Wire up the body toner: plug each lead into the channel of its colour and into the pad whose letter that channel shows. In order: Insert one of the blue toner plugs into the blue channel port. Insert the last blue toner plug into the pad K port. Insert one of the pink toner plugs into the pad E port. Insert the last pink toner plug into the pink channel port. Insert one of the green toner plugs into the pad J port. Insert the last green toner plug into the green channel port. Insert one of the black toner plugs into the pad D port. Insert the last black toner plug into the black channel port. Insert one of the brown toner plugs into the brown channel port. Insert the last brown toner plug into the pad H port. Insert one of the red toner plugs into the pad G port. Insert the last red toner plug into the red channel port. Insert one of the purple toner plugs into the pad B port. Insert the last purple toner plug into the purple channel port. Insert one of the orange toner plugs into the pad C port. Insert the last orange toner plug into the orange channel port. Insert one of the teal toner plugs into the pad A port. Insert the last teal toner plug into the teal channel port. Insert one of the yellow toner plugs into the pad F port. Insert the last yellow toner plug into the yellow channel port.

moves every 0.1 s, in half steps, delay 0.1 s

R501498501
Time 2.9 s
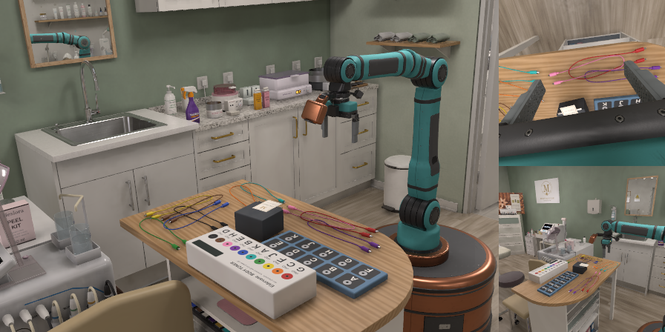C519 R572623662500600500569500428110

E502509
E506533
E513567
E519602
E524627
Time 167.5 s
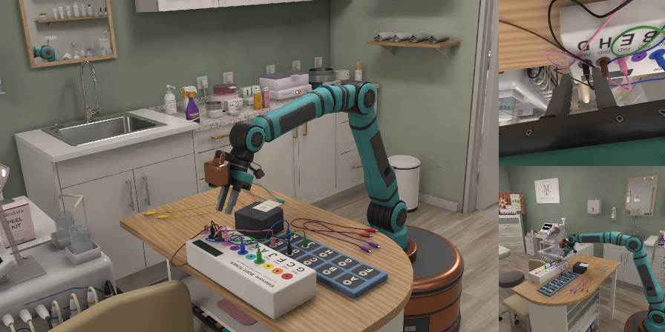C519 R471656600473591470576501435029

R450528648563442457500
R448532648566442462500
R448536643569444468500
R452542629568446475500
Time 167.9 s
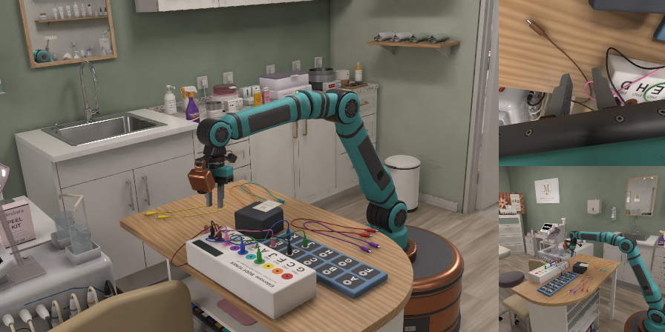C519 R464660620497600493591500459029

R461548606566452482500
R474550576555460489500
R484546545544468493500
R494530523528480497500
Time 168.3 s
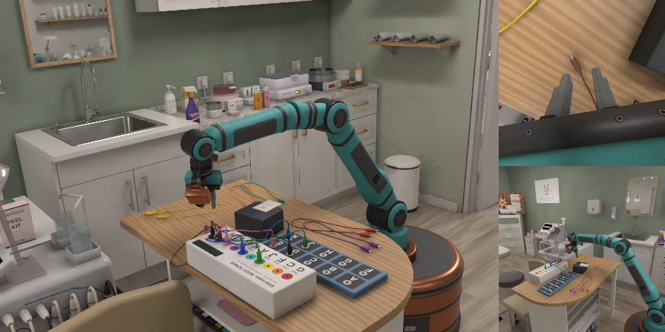C519 R458668636504597525599500484029

R497516510
hold
hold
hold
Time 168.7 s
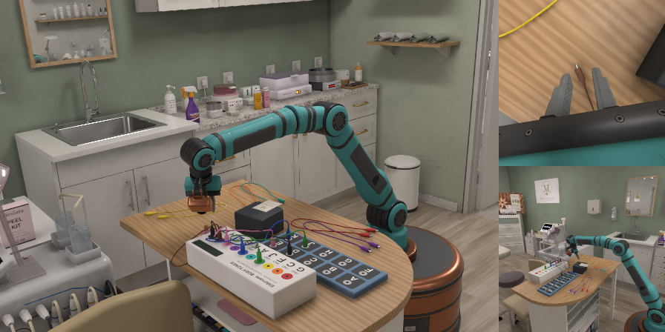C519 R457671638503594534600500490029

hold
hold
hold
R504498500
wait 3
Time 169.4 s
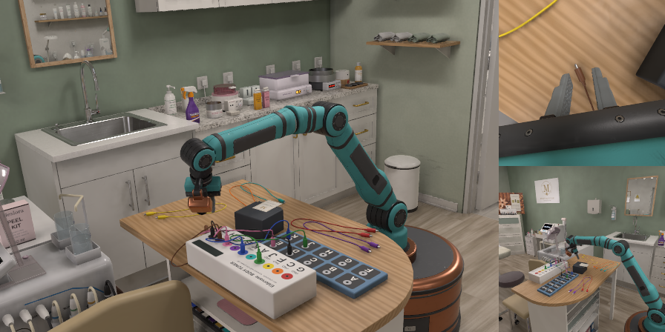C519 R458671637503594534600500490029

R498510496516502498500
R493526495530504497500
R491554491544504496500
R491572489546504495500
R495572492536504496500
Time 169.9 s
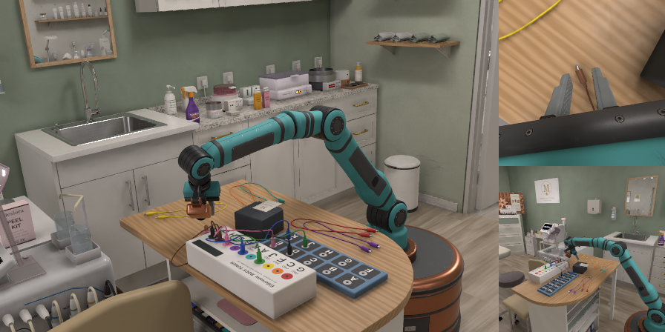C519 R456675637505589545599500489029

R498562496
R500542500
R502524502
hold
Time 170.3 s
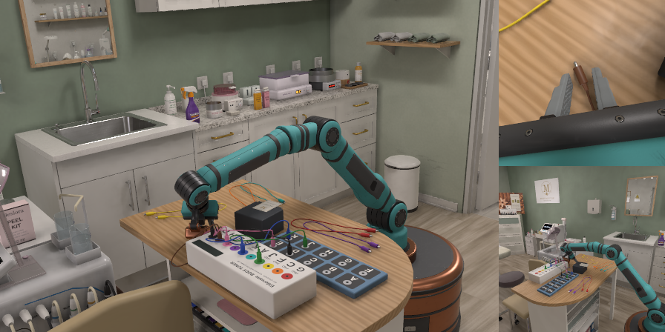C519 R455686636508581558599500487029

hold
R502500500
R502498500500500500471
hold
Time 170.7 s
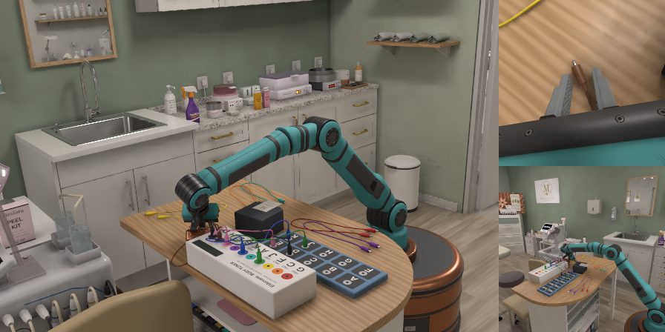C519 R456687636508581558599500487029

hold
hold
R502496502
R502484502
R502464502
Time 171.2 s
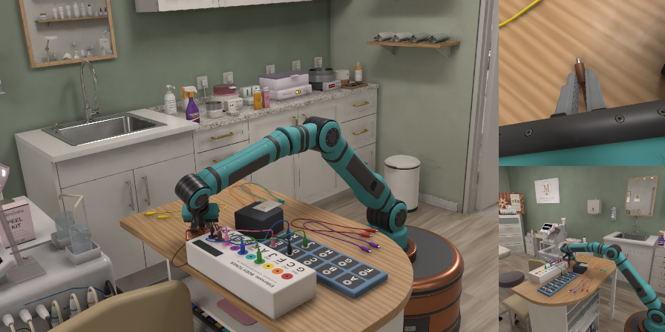C519 R456687636508581558599500487011

R502438500
R502420500
R502432500
hold
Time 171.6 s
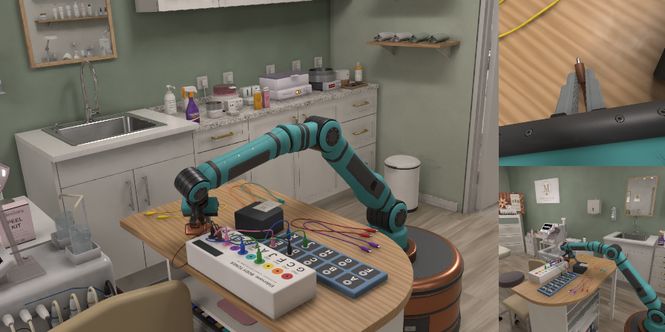C519 R456680636508581558599500487011

R502482502
hold
hold
R502466500
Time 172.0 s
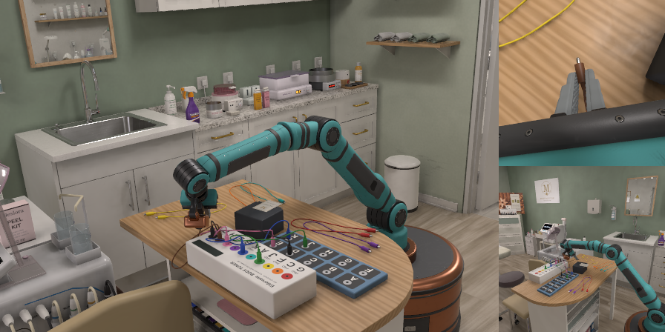C519 R456675636508581558599500487011

R504434498498500500500
R508396487490502503500
R515374474482506504500
R523364457471510506500
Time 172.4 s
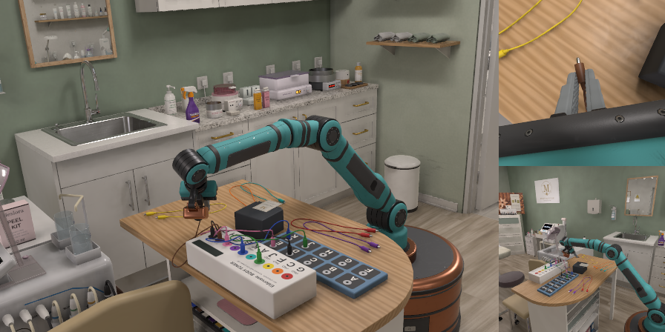C519 R456663634507583555599500486011

R529364444461512507500
R534368432453514509500
R536368425449516511500
R538366422447516512500
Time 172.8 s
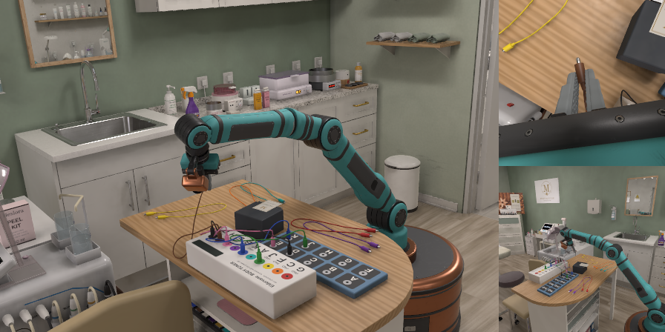C519 R460642625506594535598501479011

R536366419447518511500
R536364417447518512500
R535364419446518514500
R533364420447516517500
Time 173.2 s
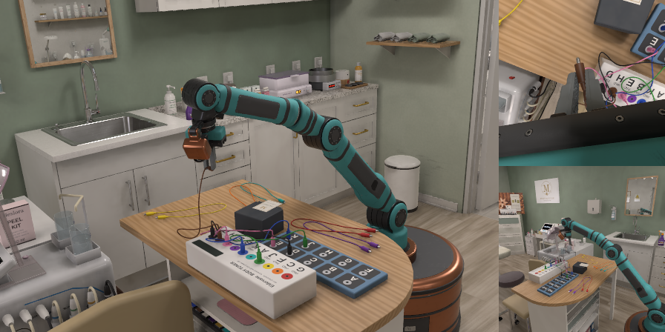C519 R465624613502599510596501471011

R534362420447516519500
R532362421448518520500
R533364422448518521500
R535374424450518522500
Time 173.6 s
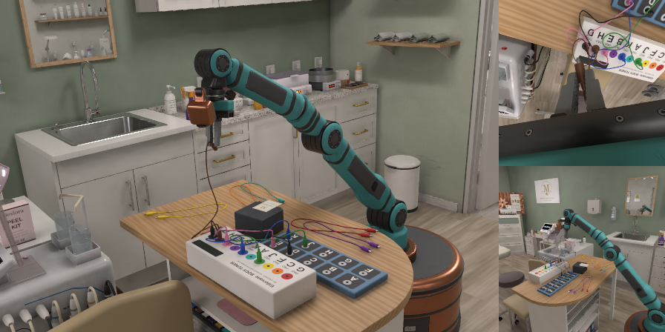C519 R470603601492598483593501462011

R537380428453516522500
R536400440458514519500
R536430454468512516500
R538460469477510512500
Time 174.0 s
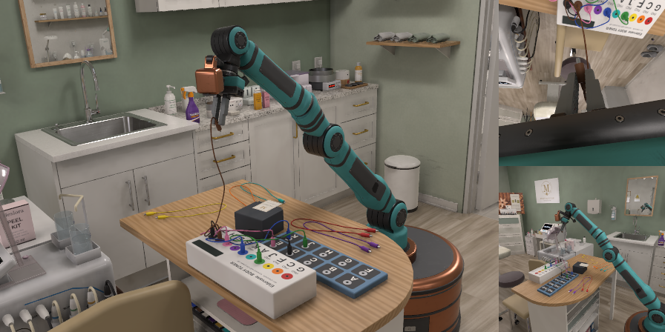C519 R475584589479589460589500454011

R541478479481510510500
R538490482482510510500
R539494483483510510500
R545502486484510509500
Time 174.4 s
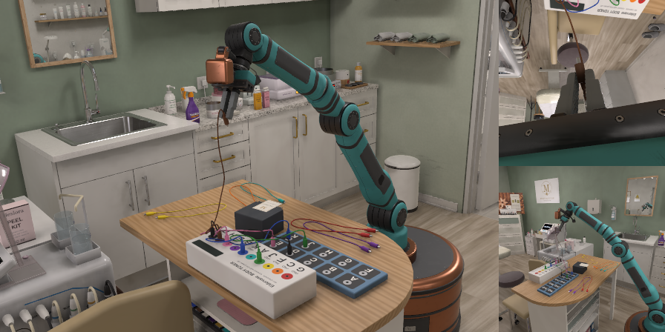C519 R480581586473584454586500450011

R563524488486510511500
R581550495487512510500
R598574502488514510500
R610588504487516509500
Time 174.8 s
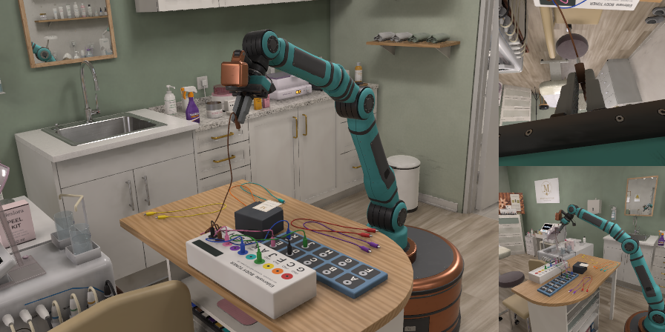C519 R490585583466579449583500445011

R613598506488516508500
R614600505489516508500
R615600506489516508500
R615598507489516509500
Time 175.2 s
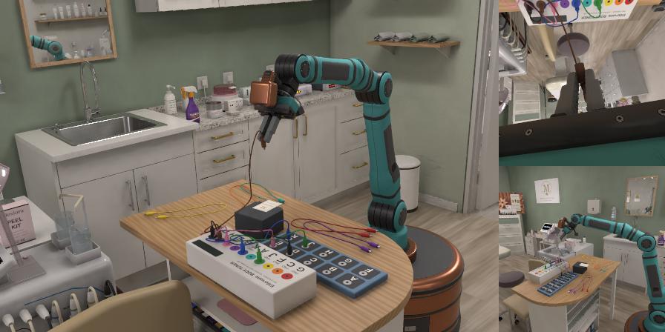C519 R507600584457574447578500437011

R614596507489516509500
R614596507491516508500
R613598506491516508500
R613598506491516508500
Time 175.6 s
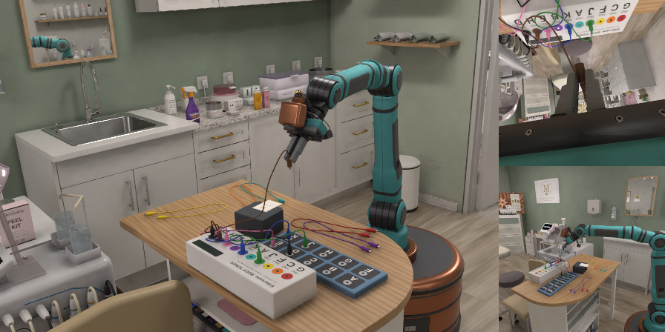C519 R524616584449568447572500431011

R612600505490516510500
R609602505490516510500
R598610506492514509500
R585618506493512507500
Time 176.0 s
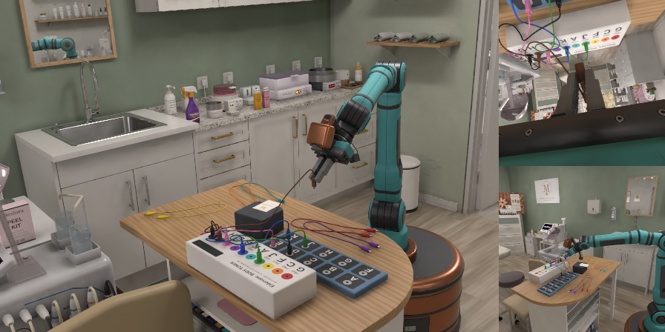C519 R543634585440562449565501424011

R564624505
R544626503497506503500
R526608503
R513588503
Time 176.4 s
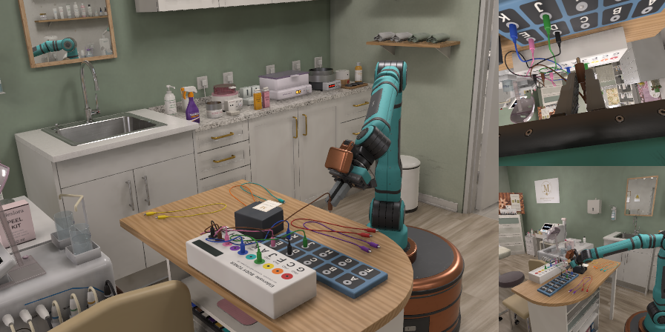C519 R552653585436559451562501421011

R505556504
hold
hold
hold
